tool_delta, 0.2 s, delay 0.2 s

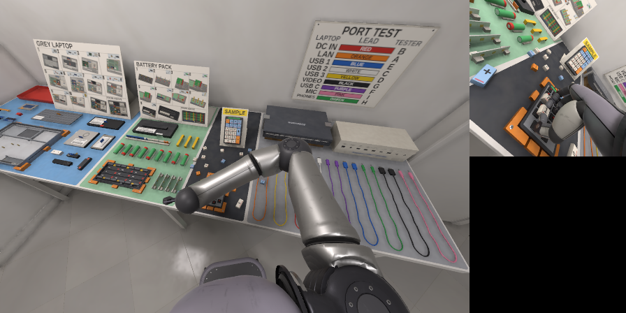R -112 575 260, 0 100 0, 22 0 98, 7, tips 15 25 90, 15 51 92, 5 37 56, -8 35 50. Base. Head -8 52. Camera 608, 0 79 61, 100 0 0

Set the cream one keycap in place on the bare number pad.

R501500511499500501493t500502499i501496498m500500500r500500500
